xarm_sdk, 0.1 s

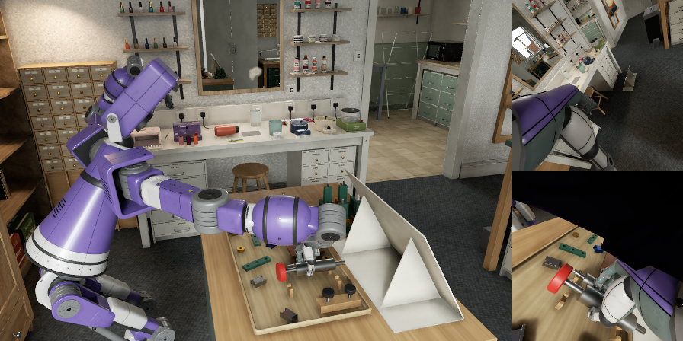R 360 -622 948, 0 0 -100, 40 92 0, 24, tips 14 27 124, 24 66 125, 5 66 126, -10 43 55. L 402 379 1206, 0 0 -100, -94 -34 0, 96, tips 15 12 123, 21 -106 124, 4 -106 125, -13 -107 122. Base. Camera -240 -1246 1580, 54 76 -37, 81 -59 -2
right.set_servo_cartesian([360.3, -621.8, 947.5, 179.8, -0.1, 156.6])
right.set_gripper_position(216)
right.move_thumb(14.2, 26.7, 123.9)
right.move_index(24.5, 65.9, 125.3)
right.move_middle(4.9, 66.2, 125.7)
right.move_ring(-10.1, 43.3, 55.5)
left.set_servo_cartesian([402.2, 378.9, 1205.7, 179.9, 0.1, -70.1])
left.set_gripper_position(850)
left.move_thumb(15.1, 12.0, 123.1)
left.move_index(21.1, -105.7, 124.2)
left.move_middle(4.0, -106.2, 125.3)
left.move_ring(-12.5, -106.9, 121.6)
base.move(0.0, 0.0, 0.0)

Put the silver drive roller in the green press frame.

right.set_servo_cartesian([360.5, -620.6, 950.6, 179.9, 0.0, 156.7])
right.set_gripper_position(83)
right.move_thumb(19.4, 67.5, 104.3)
right.move_index(20.5, 43.8, 117.3)
right.move_middle(4.9, 43.9, 115.1)
right.move_ring(-10.1, 43.3, 55.4)
left.set_servo_cartesian([402.3, 380.7, 1205.0, 179.9, 0.0, -70.1])
base.move(1.7, 9.3, -0.4)
